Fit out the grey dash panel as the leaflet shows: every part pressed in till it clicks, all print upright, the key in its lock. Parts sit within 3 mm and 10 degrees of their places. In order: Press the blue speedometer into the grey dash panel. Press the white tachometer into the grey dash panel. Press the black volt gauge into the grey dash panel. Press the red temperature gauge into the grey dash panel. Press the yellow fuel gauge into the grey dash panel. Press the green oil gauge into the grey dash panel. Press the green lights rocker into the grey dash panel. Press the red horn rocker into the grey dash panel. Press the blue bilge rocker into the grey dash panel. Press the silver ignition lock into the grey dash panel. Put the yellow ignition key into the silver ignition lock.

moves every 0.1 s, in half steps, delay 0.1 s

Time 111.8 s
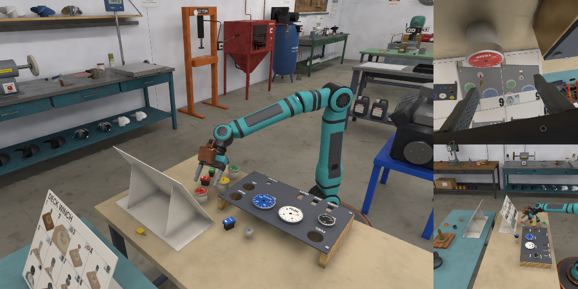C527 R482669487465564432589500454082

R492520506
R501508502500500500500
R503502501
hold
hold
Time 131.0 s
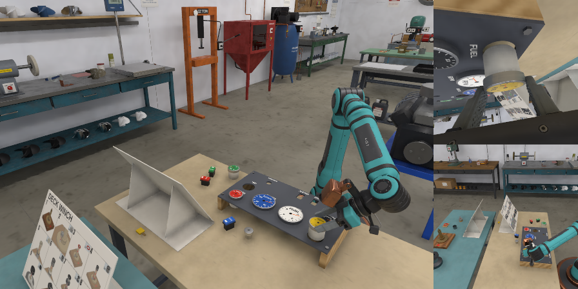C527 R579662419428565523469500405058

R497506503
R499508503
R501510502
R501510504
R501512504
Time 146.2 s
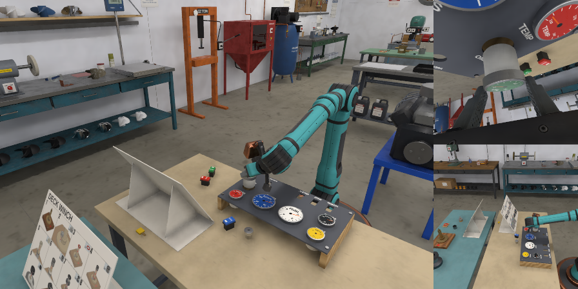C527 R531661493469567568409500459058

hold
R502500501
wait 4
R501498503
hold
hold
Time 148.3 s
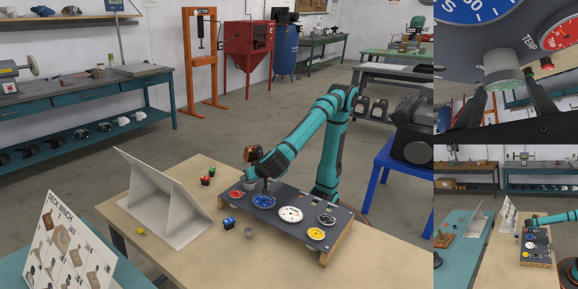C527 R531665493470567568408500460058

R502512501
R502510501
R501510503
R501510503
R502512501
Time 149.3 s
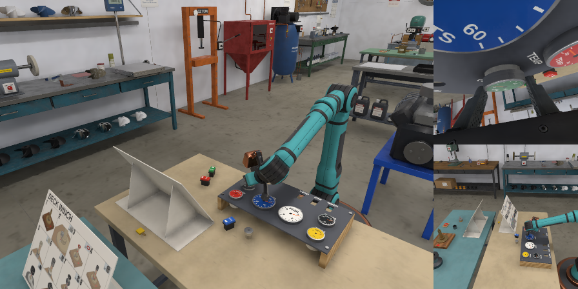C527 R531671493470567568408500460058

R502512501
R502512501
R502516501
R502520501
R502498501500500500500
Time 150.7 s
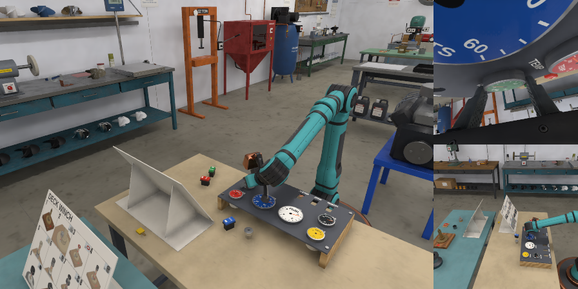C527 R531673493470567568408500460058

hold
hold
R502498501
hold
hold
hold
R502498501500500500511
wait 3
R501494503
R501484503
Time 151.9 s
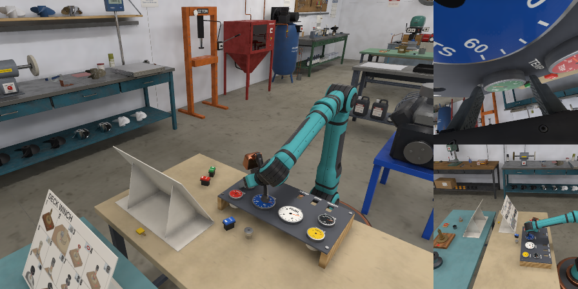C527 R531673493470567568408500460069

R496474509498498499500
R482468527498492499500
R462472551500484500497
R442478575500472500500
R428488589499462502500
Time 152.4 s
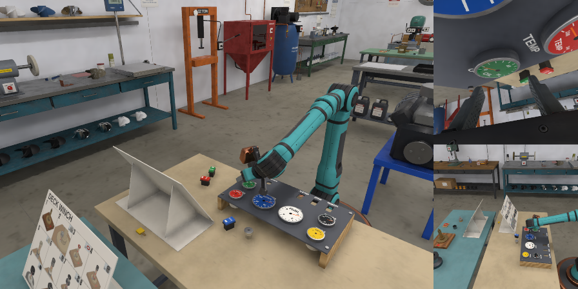C527 R526668499466567566411500454066

R423494595499456502500
R425496594501454503500
R427498590500452503500
R430498587500452503500
R431500586500452503500
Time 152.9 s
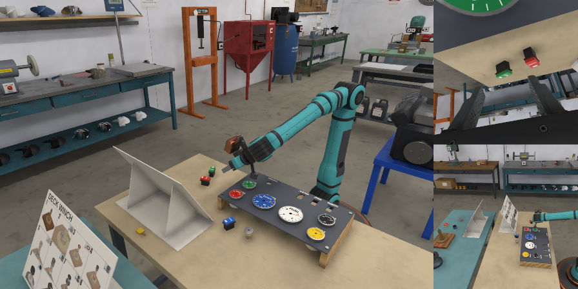C527 R509668519447568551431500428066

R430506587501452501500
R430514589501454502500
R434524585501456502500
R444536573499464503500
R461542552499472503500
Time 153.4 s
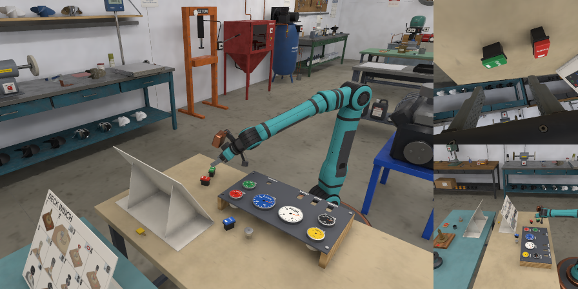C527 R494671538433568530460501408066

R478538531499482503500
R492528514501490502500
hold
R503504501500498500500
hold
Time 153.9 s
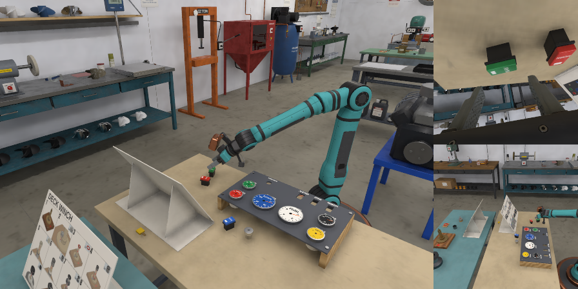C527 R489678543429567522470500405066

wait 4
R502498499
hold
hold
hold
R502500499
R502502499500498500500
R502510499
R503516501500496500500
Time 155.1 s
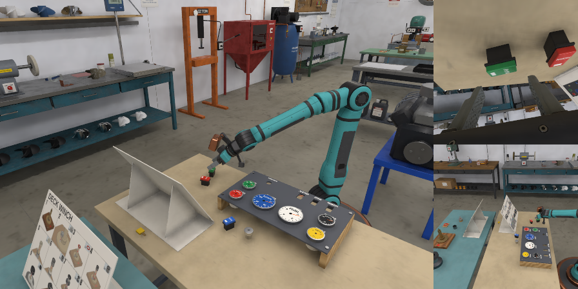C527 R489679543429567522471500404066

R502520501
R502520501
R502514499
R502510499
hold
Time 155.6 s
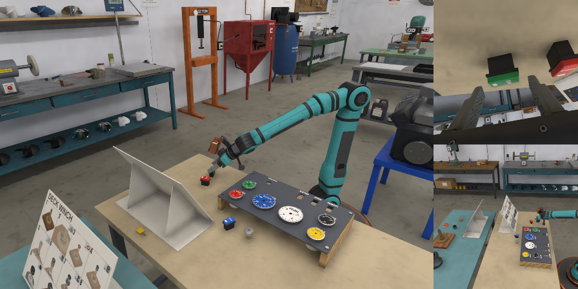C527 R489683543429567521472500404066

hold
hold
R502498501501500502460
R502498501501500502460
R502496501500500500460
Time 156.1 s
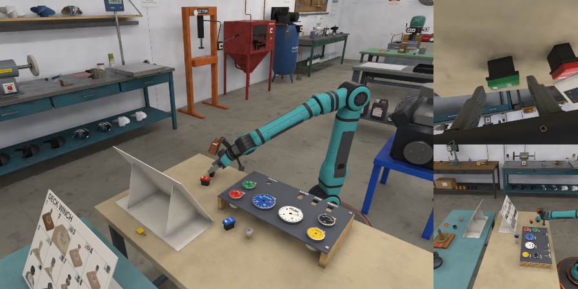C527 R489684543429567521472500404052

R502496499500500500460
R502496499500500500490
R502498499500500500490
R502498501500500500490
hold
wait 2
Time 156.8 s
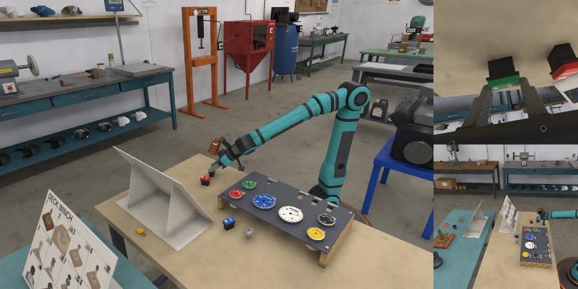C527 R489684543429567521472500404042

hold
R502486499
R504474499500498500500
R508452493500490500500
R515434485500480500500
R533422468498464501500
R552420451498452500500
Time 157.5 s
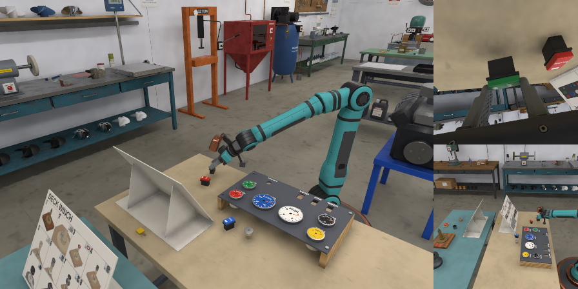C527 R490677542428567517477501403042

R569430439498446502500
R574444433500442502500
R577458431500442500500
R580468430498440500500
R583474429498438500500
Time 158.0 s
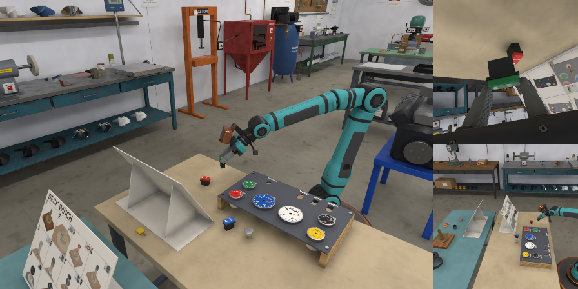C527 R504663529427567488517501401042

R588478424498432499500
R595482420498426499500
R599486419498424499500
R600490421498422499500
R600492421498422499500
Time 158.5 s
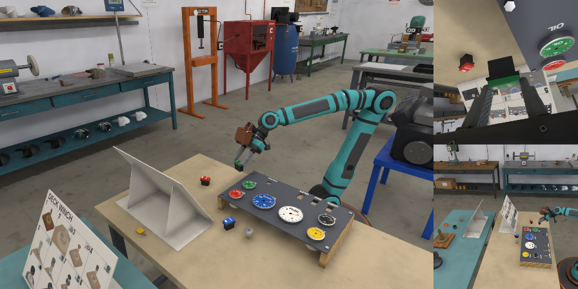C527 R523659513442567454563501422042

R601494423499422499500
R602496427499422498500
R604498429499422498500
R604500429498422496500
R606500429499422496500
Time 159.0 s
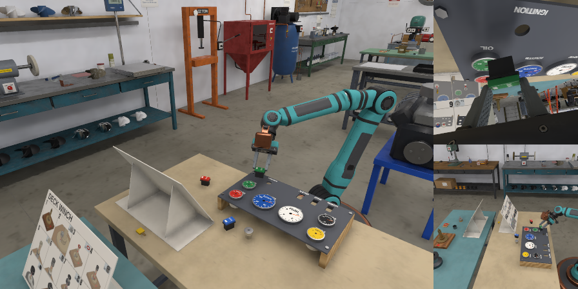C527 R545658495477567430596502471042

R607500431499422496500
R610500431500422498500
R614500430500424498500
R616500429500424498500
R617502428501426496500
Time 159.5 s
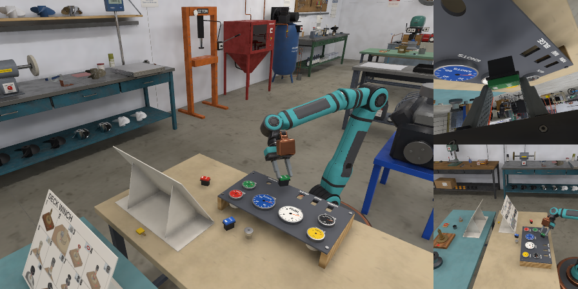C527 R569658479520567429596502528042

R615506429500430496500
R601516440499442497500
R580528454500454497500
R550532472500472497500
R525530488501486499500
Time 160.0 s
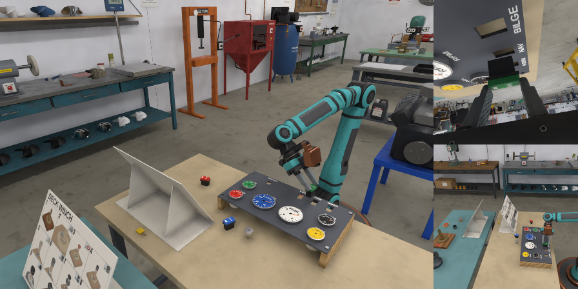C527 R592660465551567447571501570042

R509522497
hold
hold
hold
hold
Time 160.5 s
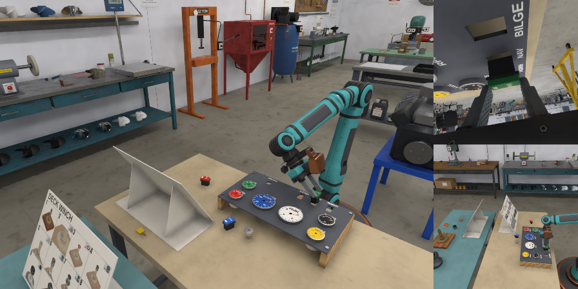C527 R595665463555567450567500574042

hold
hold
R500498503
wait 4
R501500501
R501502501500498500500
R501506501
R501510501
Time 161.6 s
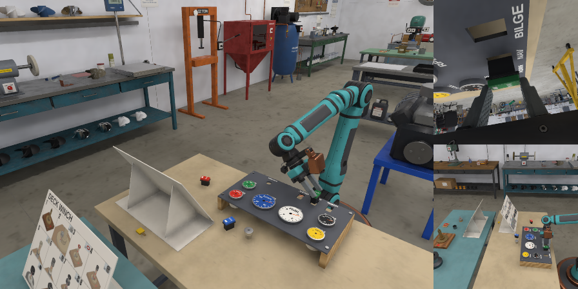C527 R595665463555567451567500575042

R501512501
R501512501
R501512501
R501512501
R501512501
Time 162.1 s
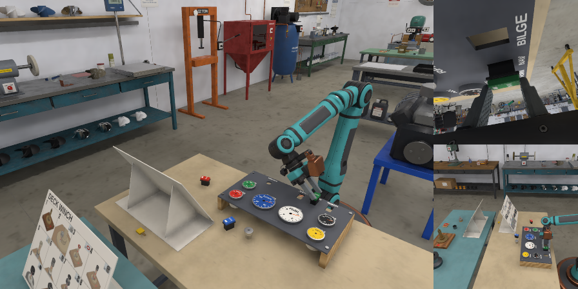C527 R595668463556567451566500575042

R501512501
R501512501
R501512501
R501512501
R501512501
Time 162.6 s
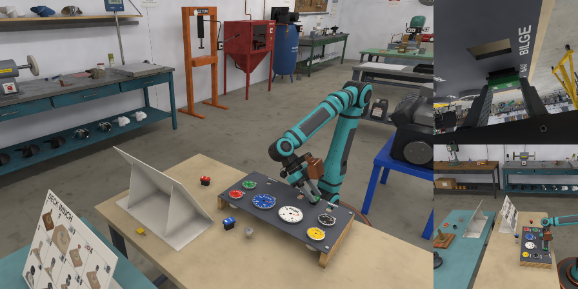C527 R595671463555567451566500575042

R501512501
R501512501
R501518501
R501522501
R501498501500500500500
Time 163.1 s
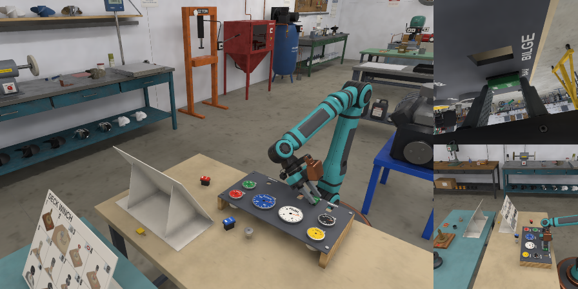C527 R595673463556566450566500575042

hold
hold
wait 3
R501496501504500502500
hold
hold
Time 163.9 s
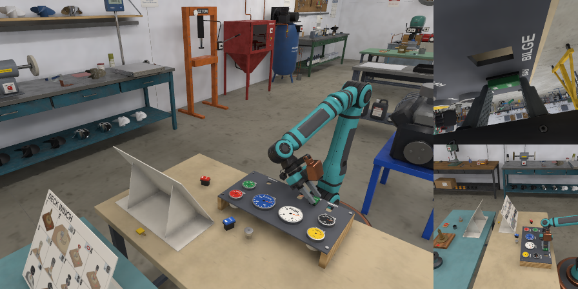C527 R595673463556567450566500575042

hold
R501498501
hold
hold
hold
R501498501500500500510
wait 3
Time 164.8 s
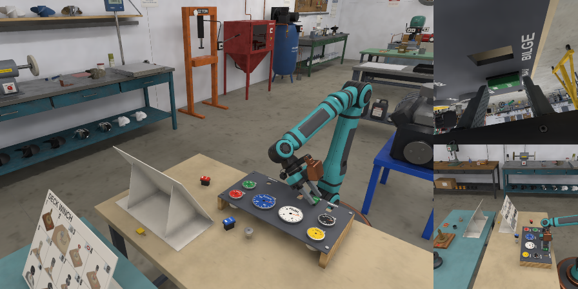C527 R595673463556567451566500575052

R501494501
R501486501
R496474504500502500500
R481462512500504500500
R459458523500510500503
R429464538500518500500
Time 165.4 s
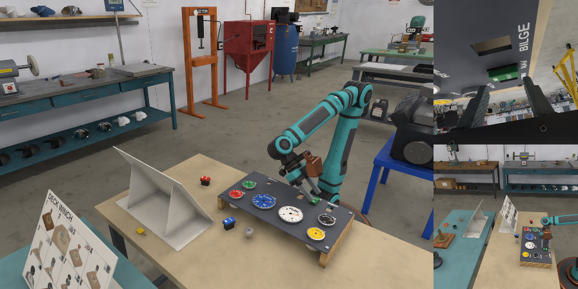C527 R593668464555567450567500574052

R406476549500524500504
R392486556500528500500
R386492558500532500504
R383496560500534500500
R382498561500536500500
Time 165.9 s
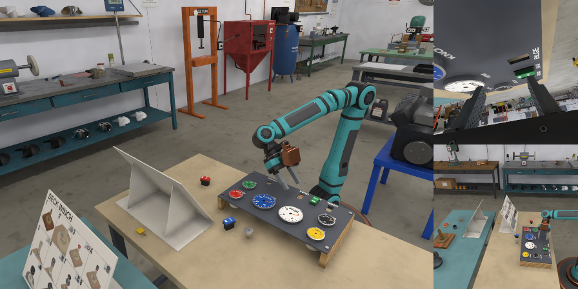C527 R571664475544566440581500559063

R382500562501538503500
R381500561501540503500
R381500561502542501500
R380500560500542500503
R381500560500542500500
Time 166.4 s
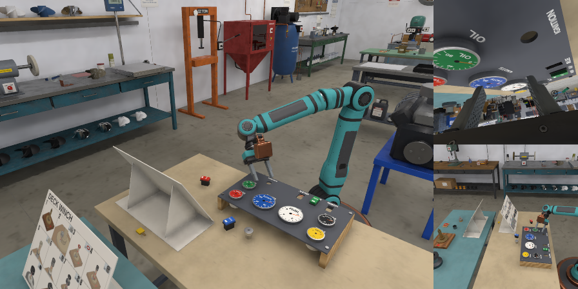C527 R544664488525566429595499533064

R381500562499542502500
R380498562501540502500
R382498563502540502500
R382502563502540502500
R380506564500540502500
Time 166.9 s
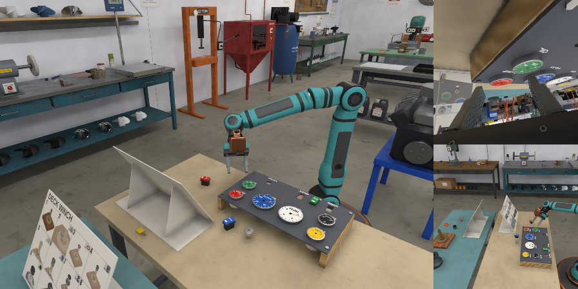C527 R517664502502566425600499502066

R381512565500538502500
R384518562500536502500
R391530560500534502500
R404540554500530502500
R426550542500524502500
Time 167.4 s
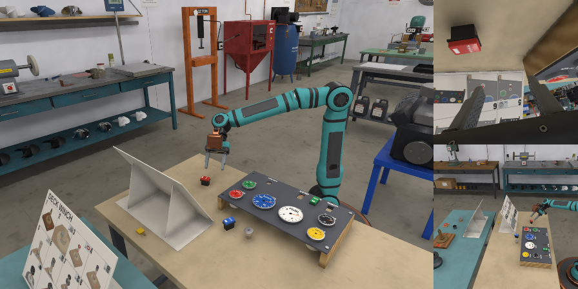C527 R491668516482566427597500475066

R450552529500518500500
R475542514500512500500
R491528505501508502500
R500512500
R502502499
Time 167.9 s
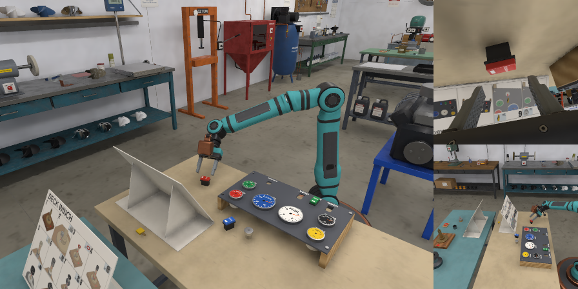C527 R482678521474566430594500465066

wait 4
R504496499
hold
hold
hold
R503498501
R503502501
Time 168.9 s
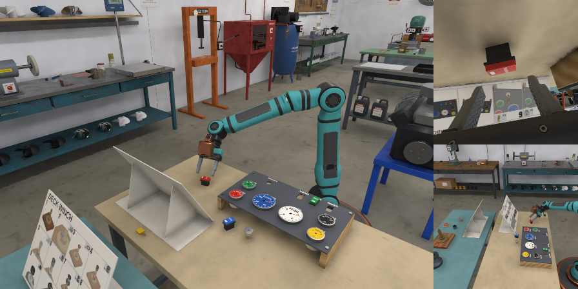C527 R482678521473566430593500464066

R503510501500502500500
R503516501
R502520499
R502520499
R502516499
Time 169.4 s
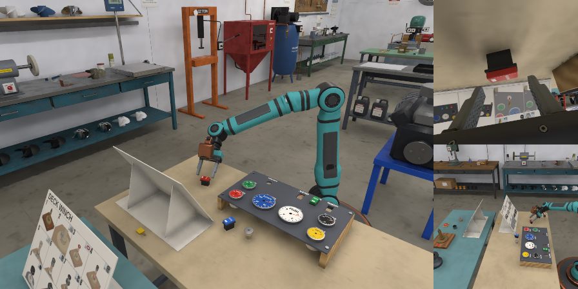C527 R482681521473566430593500464066

R503510501
hold
hold
hold
R502498499500500500460
R502498499500500500460
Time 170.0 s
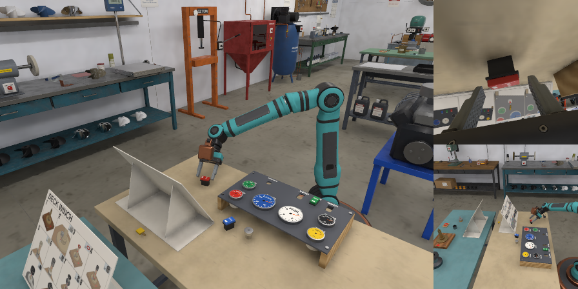C527 R482684521473566430593500463066

R502498499500500500460
R503496501500500500460
R503496501500500500490
R503496501500500500490
R502496499500500500490
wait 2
R503498501
hold
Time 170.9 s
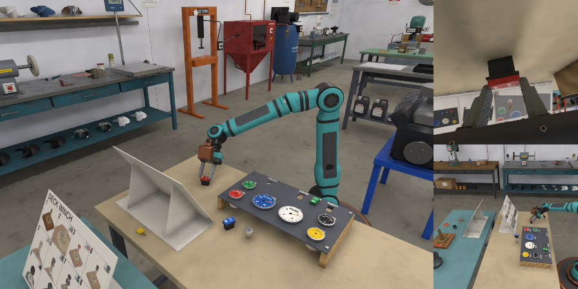C527 R482684521473566430593500463042

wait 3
R504488499
R504476499
R507454497500496500500
R515436494500492500500
R536420482500486500500
